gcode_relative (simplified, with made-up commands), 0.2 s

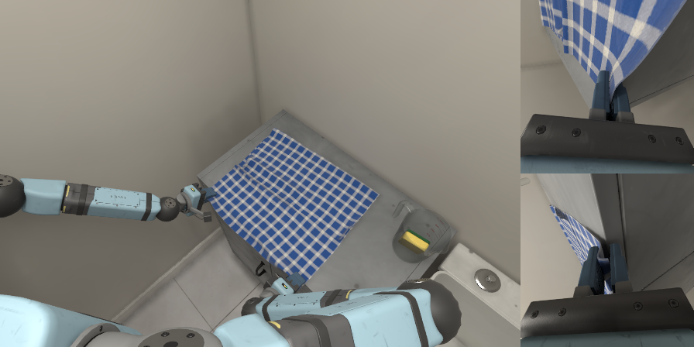R 302 -428 910, 60 -60 -53, -37 38 -85, 12. L 593 -138 908, 60 -60 -53, -37 38 -85, 2. Camera 78 -403 1839, 54 9 -84, 4 -100 -8

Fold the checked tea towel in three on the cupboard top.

T1 G91 G1 X0.0 Y0.0 Z0.0 A0.0 B0.0 C0.0 S41.0
T2 G91 G1 X0.0 Y0.0 Z0.0 A0.0 B0.0 C0.0 S0.2
